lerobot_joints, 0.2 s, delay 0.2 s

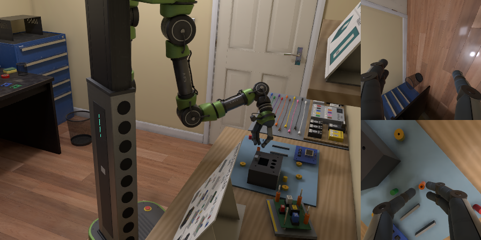R joints 22 4 106 -49 -102 -123, 393 -457 915, -22 -8 -97, 12 99 -11, 20, tips 0 -19 145, 12 18 147, -12 18 146. L joints 81 -1 88 0 -83 -46, 217 648 767, 54 41 -74, -62 -40 -67, 126, tips 0 75 145, 12 -74 147, -12 -74 147. Torso joints 672. Base. Camera -723 -1295 1620, 56 72 -41, 80 -60 3
{"right_j1.pos": 21.8, "right_j2.pos": 4.1, "right_j3.pos": 105.9, "right_j4.pos": -49.0, "right_j5.pos": -101.7, "right_j6.pos": -123.2, "right_grip.pos": 16, "right_thumb_x.pos": 0.0, "right_thumb_y.pos": -19.1, "right_thumb_z.pos": 145.3, "right_index_x.pos": 11.5, "right_index_y.pos": 18.3, "right_index_z.pos": 146.7, "right_middle_x.pos": -11.5, "right_middle_y.pos": 17.9, "right_middle_z.pos": 146.5, "left_j1.pos": 80.6, "left_j2.pos": -1.3, "left_j3.pos": 87.7, "left_j4.pos": 0.1, "left_j5.pos": -83.0, "left_j6.pos": -46.0, "left_grip.pos": 100, "left_thumb_x.pos": 0.0, "left_thumb_y.pos": 75.2, "left_thumb_z.pos": 145.4, "left_index_x.pos": 11.5, "left_index_y.pos": -74.1, "left_index_z.pos": 146.5, "left_middle_x.pos": -11.5, "left_middle_y.pos": -74.1, "left_middle_z.pos": 146.5, "t1.pos": 672.3, "forward.pos": 0.0, "left.pos": 0.0, "turn_left.pos": 0.0}

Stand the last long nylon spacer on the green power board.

{"right_j1.pos": 21.9, "right_j2.pos": 3.2, "right_j3.pos": 102.7, "right_j4.pos": -48.4, "right_j5.pos": -98.9, "right_j6.pos": -120.0, "right_grip.pos": 16, "right_thumb_x.pos": 0.0, "right_thumb_y.pos": -19.2, "right_thumb_z.pos": 145.2, "right_index_x.pos": 11.5, "right_index_y.pos": 18.4, "right_index_z.pos": 146.7, "right_middle_x.pos": -11.5, "right_middle_y.pos": 18.0, "right_middle_z.pos": 146.4, "left_j1.pos": 80.6, "left_j2.pos": -1.3, "left_j3.pos": 87.6, "left_j4.pos": 0.1, "left_j5.pos": -83.0, "left_j6.pos": -46.0, "left_grip.pos": 100, "left_thumb_x.pos": 0.0, "left_thumb_y.pos": 75.2, "left_thumb_z.pos": 145.4, "left_index_x.pos": 11.5, "left_index_y.pos": -74.1, "left_index_z.pos": 146.5, "left_middle_x.pos": -11.5, "left_middle_y.pos": -74.1, "left_middle_z.pos": 146.5, "t1.pos": 672.3, "forward.pos": 0.1, "left.pos": 0.1, "turn_left.pos": 0.0}
